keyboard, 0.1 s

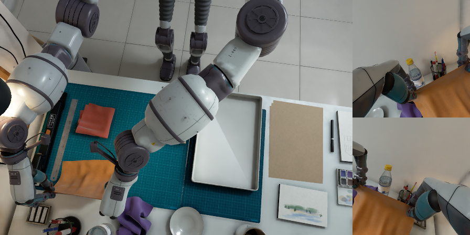R -400 870 12, 18 97 -16, -11 -14 -98, 0, tips 21 48 154, 31 64 155, 6 60 154. L -197 869 -17, -22 97 -10, 14 14 98, 0, tips 24 -47 154, 31 -64 155, 6 -59 154. Base. Camera 1038, 1 96 29, 100 -1 0

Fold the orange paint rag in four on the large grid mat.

-
